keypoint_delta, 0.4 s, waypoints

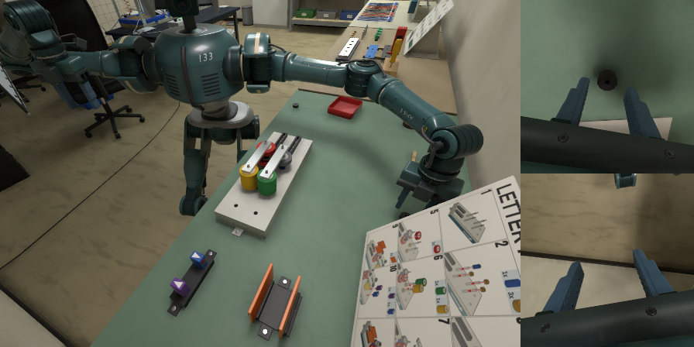R -516 300 610, 1 100 0, 100 -1 -9, 62. L 359 494 359, 0 100 0, 76 0 -66, 44. Base. Camera 542, -3 70 71, 100 5 0

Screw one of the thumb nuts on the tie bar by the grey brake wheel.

R500500500 L501530500499501499499501499 B500500500
